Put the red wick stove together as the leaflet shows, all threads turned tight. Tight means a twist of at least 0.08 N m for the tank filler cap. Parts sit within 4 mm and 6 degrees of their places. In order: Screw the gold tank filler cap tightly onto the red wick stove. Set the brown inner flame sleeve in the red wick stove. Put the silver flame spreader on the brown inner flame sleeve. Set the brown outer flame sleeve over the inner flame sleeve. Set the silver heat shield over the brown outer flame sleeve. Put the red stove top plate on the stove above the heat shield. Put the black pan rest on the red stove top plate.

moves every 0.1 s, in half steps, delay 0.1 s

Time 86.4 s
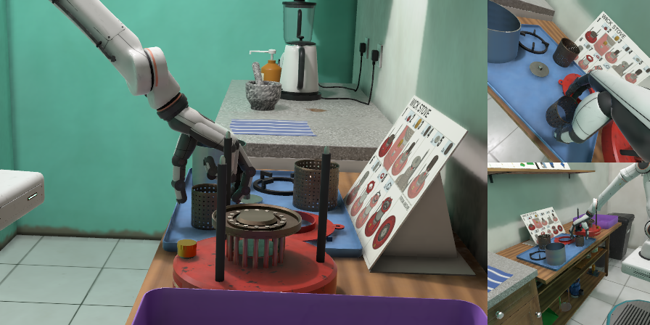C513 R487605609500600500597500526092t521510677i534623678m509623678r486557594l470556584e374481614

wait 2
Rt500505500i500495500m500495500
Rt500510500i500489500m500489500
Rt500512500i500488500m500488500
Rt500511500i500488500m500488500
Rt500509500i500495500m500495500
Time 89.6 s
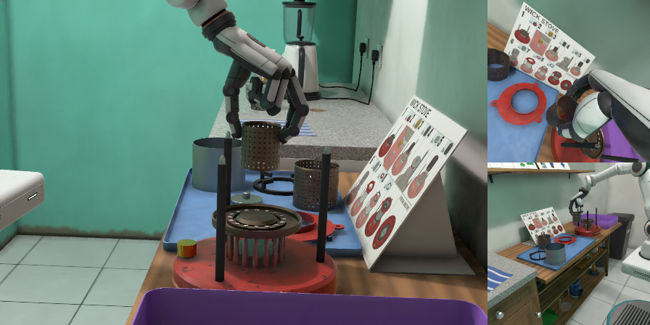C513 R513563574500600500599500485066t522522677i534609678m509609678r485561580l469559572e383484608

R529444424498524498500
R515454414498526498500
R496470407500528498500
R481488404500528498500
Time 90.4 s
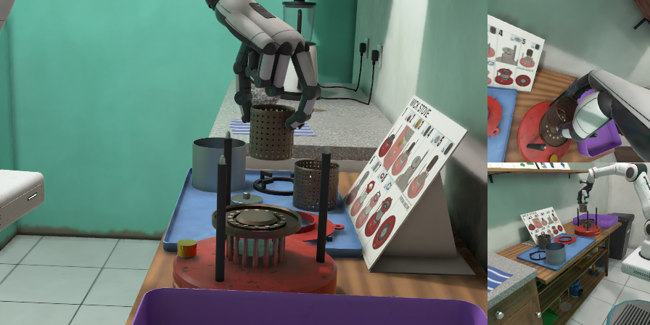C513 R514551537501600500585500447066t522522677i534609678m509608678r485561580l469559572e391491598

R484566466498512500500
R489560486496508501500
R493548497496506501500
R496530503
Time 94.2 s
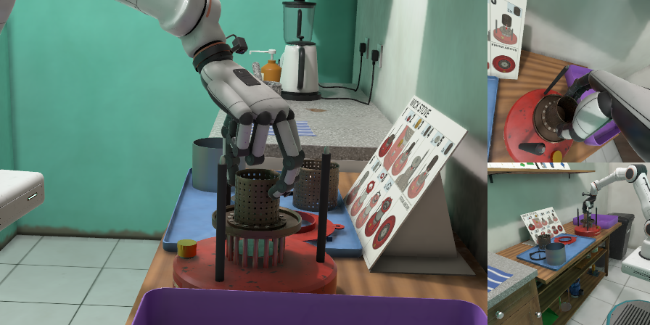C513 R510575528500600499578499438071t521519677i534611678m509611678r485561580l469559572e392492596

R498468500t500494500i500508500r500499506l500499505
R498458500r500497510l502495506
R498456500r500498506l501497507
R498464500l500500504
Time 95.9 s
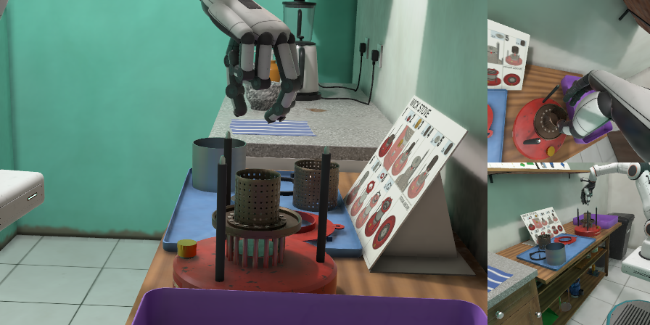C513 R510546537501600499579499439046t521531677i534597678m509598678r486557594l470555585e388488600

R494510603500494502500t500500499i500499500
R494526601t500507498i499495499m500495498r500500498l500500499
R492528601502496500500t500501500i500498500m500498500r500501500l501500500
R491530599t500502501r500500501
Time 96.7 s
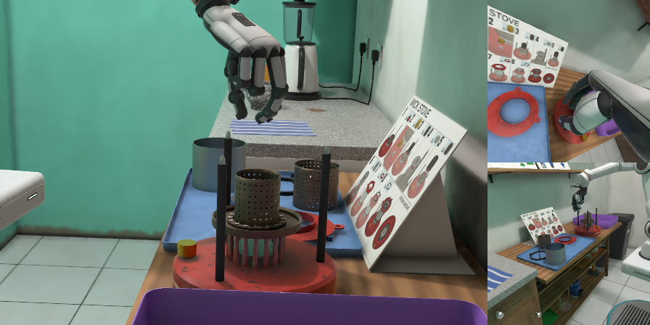C513 R508557581501600499582499443027t522542676i533590677m509590677r486557593l470555584e376481615

R492544593502496500500r500500501l500500501
R494548590502496502500
R494550590502496502500
R493552587502496500500
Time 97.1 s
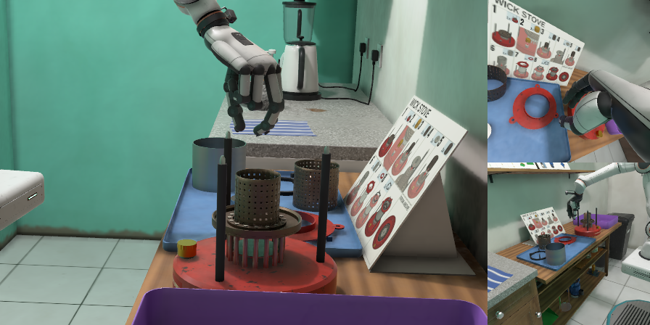C513 R508567602501600499584499446030t521541677i534592678m509592678r486557594l469555585e375481619

R491556589502496500500
R493558587502496500500
R495558584502496500500
R492558583502496500500
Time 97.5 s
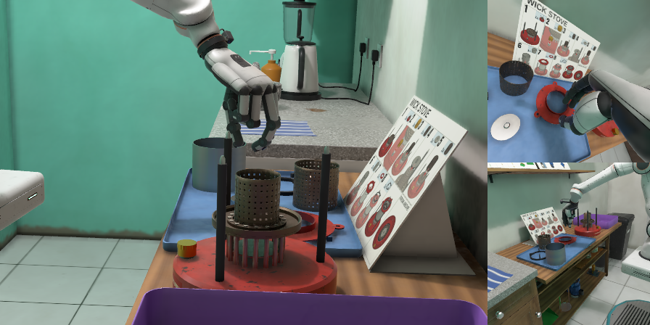C513 R507580621501600499585499448030t521541677i534592678m509592678r486557594l469555585e377481623

R492556583502496500500
R494556580
R496554578500496500500
R494550570
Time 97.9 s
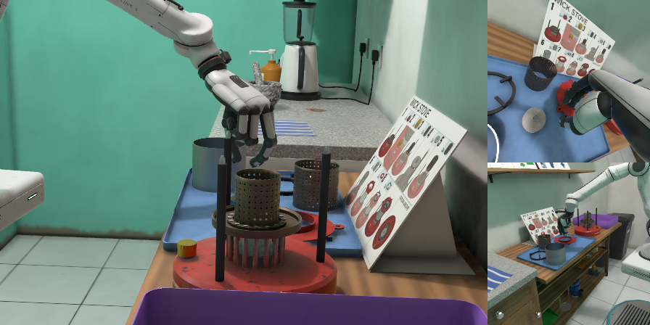C513 R506593640501600500587499450030t521541677i534592678m509592678r486557594l469555585e383484628

R495544554502498500500
R495540531
R496532513
R498520502
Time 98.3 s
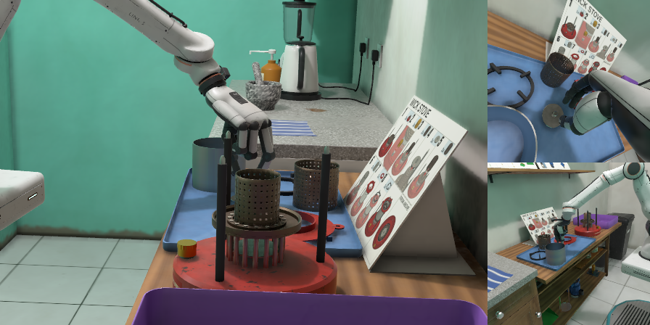C513 R506603650500600500587500451030t521541677i534592678m509592678r486557594l469555585e388487633

R498508500
R498502498
hold
hold
R498498498
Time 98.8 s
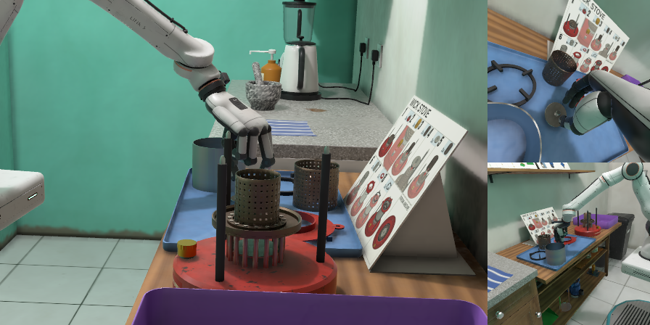C513 R506605650501600500587500451030t521541677i534592678m509592678r486557594l469555585e390488634

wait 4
R497498496
hold
hold
hold
R498510502
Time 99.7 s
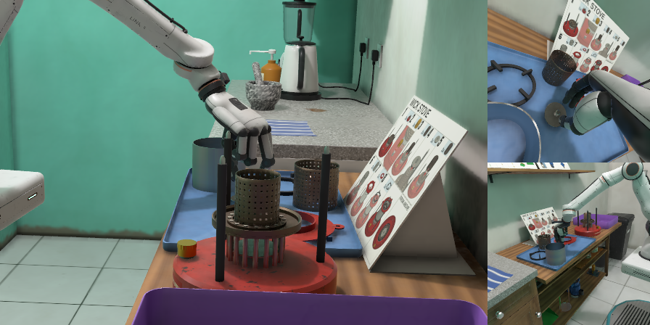C513 R506605650501600500587500451030t521541677i534592678m509592678r486557594l469555585e390488634

R499522506
R499530506
R499530504
R498526500
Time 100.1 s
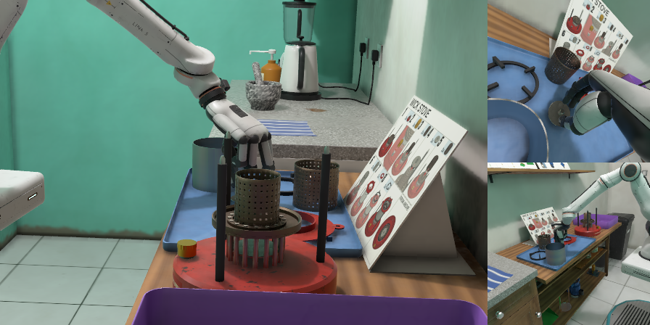C513 R506610652500600500587500451030t521541677i534592678m509592678r486557594l469555585e392489635

R498520498
R498510498
R498504498
hold
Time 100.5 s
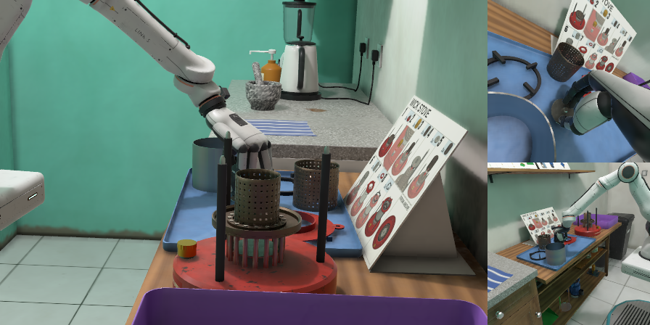C513 R506615652500600500587500451030t521541677i534592678m509592678r486557594l469555585e394491636

hold
hold
R498500498
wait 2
Rt500503500i500498500m500498500
Rt500505500i500496500m500495500
Rt500505500i500496500
Rt500505500i500496500m500495500
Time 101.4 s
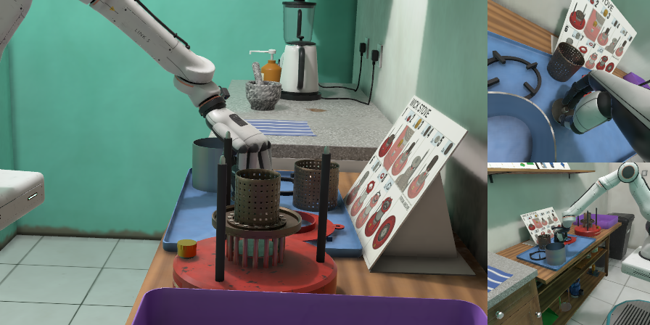C513 R506615652500600500587500451024t521544677i534589678m509589678r486557594l469555585e394491636

Rt500505500i500496500m500495500
Rt500505500i500496500m500495500
Rt500506500i500496500m500495500
Rt500506499i500496500m500495500
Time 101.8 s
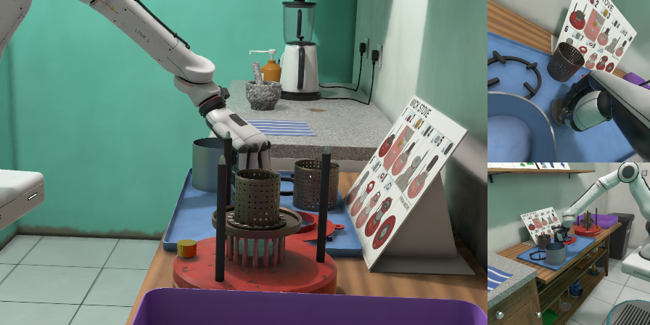C513 R506615652500600500587500451014t522548677i534585678m509583678r486557594l469555585e394491636

Rt500506499i500498500m500495500
Rt500505500i500501500m500499500
Rt500503499i500498499m500499499r500500499l501500499
Rt500507498i499495499m500497498r500501496l501501497
Rt501511496i499492498m500494497r500500496l501501496
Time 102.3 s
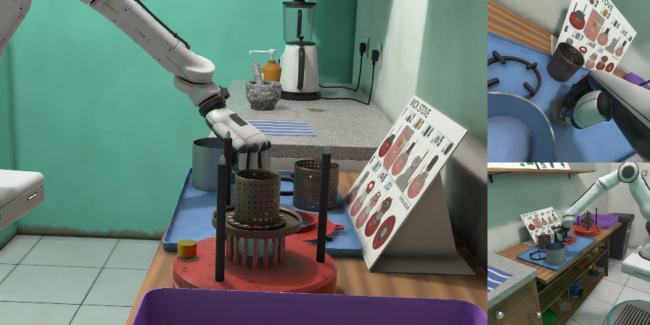C513 R506615652500600500587500451008t522553677i534584678m509580678r486557594l470555585e394491636

Rr500500496l501501496
Rt501512496m499494498r500500496l501501496
Ri498493498r500500496
Rr500501496l500501497
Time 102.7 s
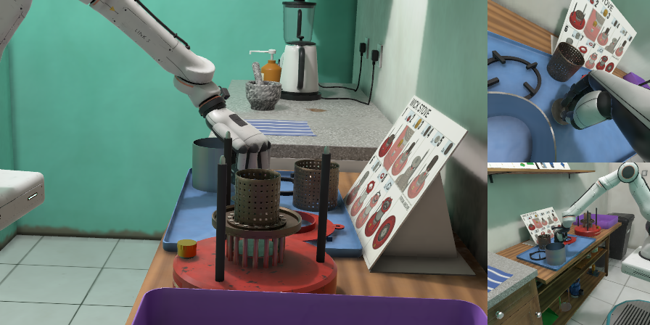C513 R506615652500600500587500451005t522554676i534582678m509578677r486557588l470557580e394491636

Rm500497498r500501496l500500497
Rr500501496l500501497
R498498498
R498496498m500497499r499501497l500501497
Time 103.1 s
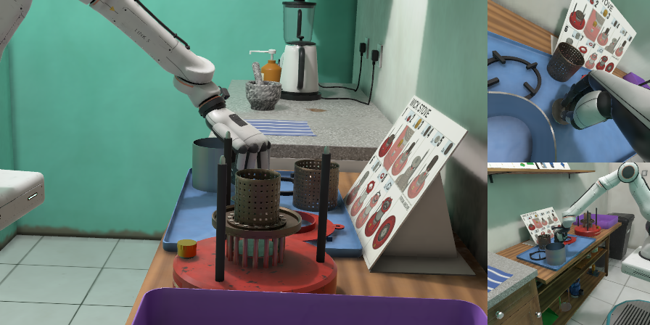C513 R506615652501600500587500451004t522554676i534582678m508577677r486558583l470558576e394491636

R499490496
R501470494r499502498l500501498
R504450487
R514438463
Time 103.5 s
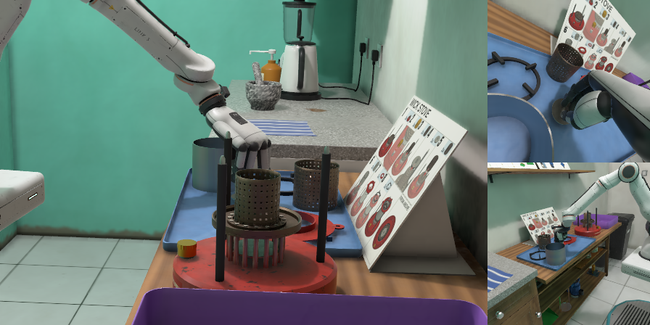C513 R506612651500600500587500451004t522554676i534582678m508577677r486559580l469559573e393490635

R526438439
R531438425
R533438423
R533436421
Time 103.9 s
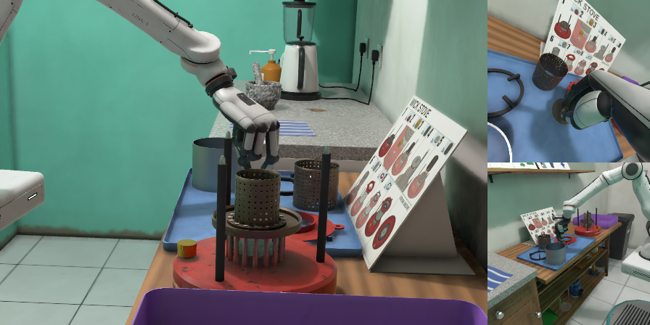C513 R511600640500600500587500451004t522554676i534582678m508577677r486560580l469560572e390487630

R533436423
R533436421i498492497r500501499
R533436421
R533438423
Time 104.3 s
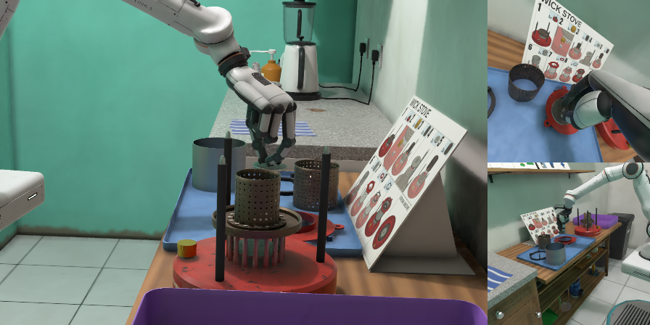C513 R519586623500600500587500451004t522554676i534582678m508577677r486560580l469560572e390487625

R533436421
R530438419
R528440418
R523446415
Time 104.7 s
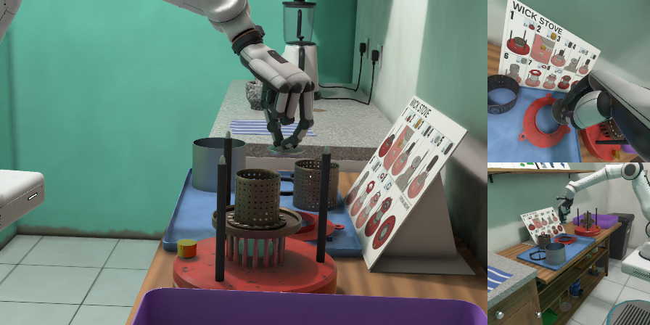C513 R526573606500600500587500451004t522554676i534582678m508577677r486561579l469560572e392488619

R516450410
R505456406
R499462401
R488470401
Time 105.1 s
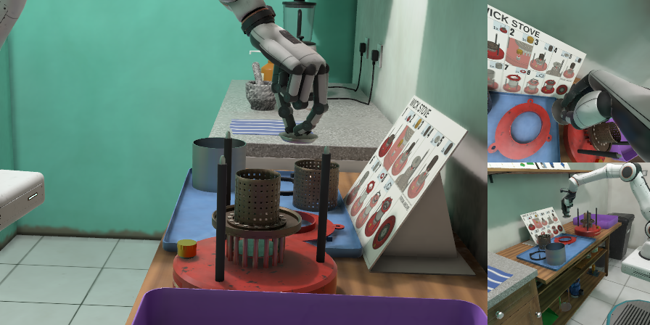C513 R529563586500600500587500451004t522554676i534582678m508577677r486561579l469560572e395490613

R482478400
R474486401
R466492402498502500500
R460498403
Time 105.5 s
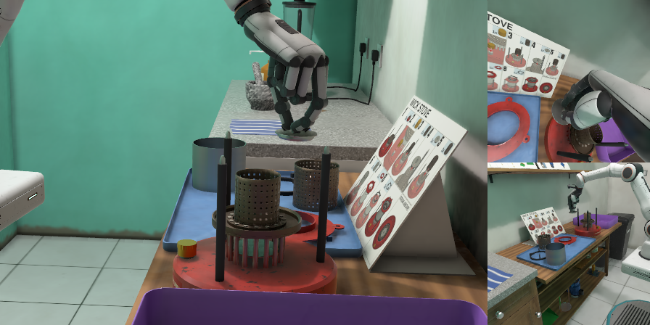C513 R526558564500600500587500451004t522554676i534582678m508577677r486561579l469560572e395491606

R458500404
R459502406
R462502411
R466502423
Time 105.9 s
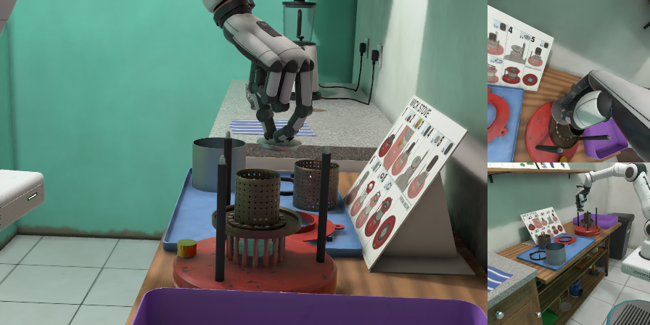C513 R517558543500600499587500451004t522554676i534582678m508577677r486561579l469560572e392490600

R470502434
R478510457t500511497i498491497m500498499
R488520476
R494516491
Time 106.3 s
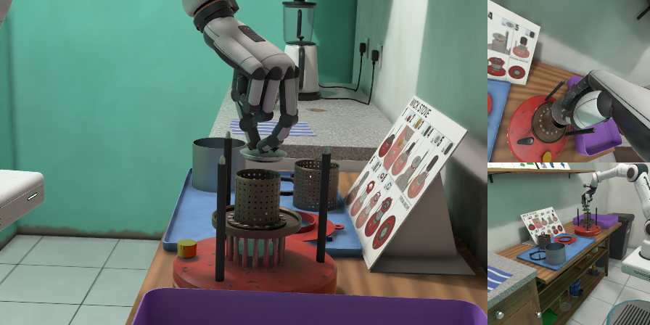C513 R511560529500600500587500451004t521554676i534582678m508577677r486561579l469560572e391491595

R497506496
R496500499
hold
hold
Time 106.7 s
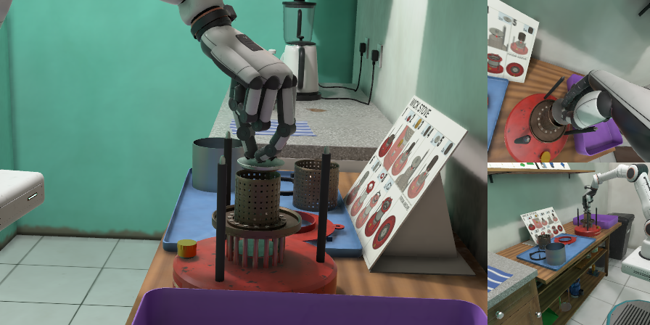C513 R510562528500600499587500450004t520554676i534582678m508578677r486561579l469560572e391492594

hold
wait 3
R499498504
hold
hold
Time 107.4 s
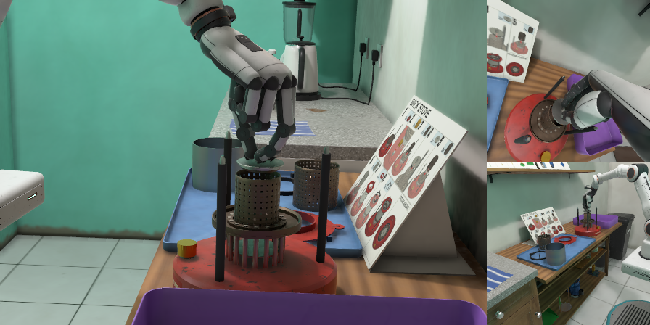C513 R510563528500600499587500450004t520554676i534582678m508578677r486561579l469560572e391491595

hold
R496500501t502511496
R494502503
R492504503
R494506503
